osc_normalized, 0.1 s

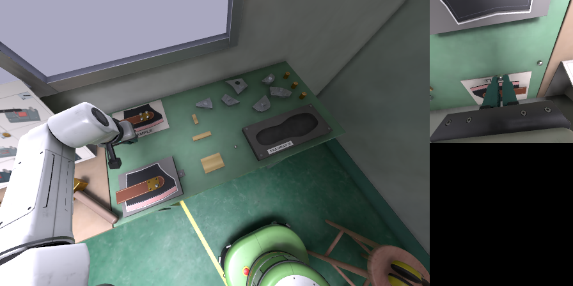R 813 374 74, 31 1 -95, -4 100 0, 11. Base. Head -22 67. Camera 496 173 552, 36 -15 -92, -38 -93 0

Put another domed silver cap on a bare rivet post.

[-0.121, -0.007, 0.009, 0.009, -0.004, 0.095, 1.00, 0.000, 0.000, 0.000, 0.000, 0.000]
